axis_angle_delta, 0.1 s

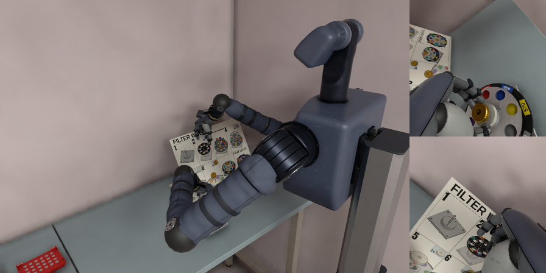R 630 -80 267, -1 0 -100, 100 -8 -1, 40, tips 15 9 124, 15 84 125, 7 43 74, -10 40 66, -22 39 59. L 451 94 87, 0 1 -100, -7 100 1, 30, tips 16 -25 124, 24 -70 125, 6 -70 125, -9 -40 61, -21 -40 55. Camera -285 844 891, 63 -65 -42, -72 -69 -3

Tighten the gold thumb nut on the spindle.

right position: 0.0 0.0 0.0; gripper: 4.0; thumb: 0.0 0.1 0.0; index: 0.0 0.0 0.0; middle: 0.0 0.0 0.0; ring: 0.0 0.0 0.0; little: 0.0 0.0 0.0
left position: -0.1 -0.2 0.0; rotation: -0.02 -0.02 1.00 26.5; gripper: 3.0; thumb: 0.0 0.0 0.0; index: 0.0 0.1 0.0; middle: 0.0 0.0 -0.1; ring: -0.1 0.0 0.1; little: 0.0 0.0 0.1
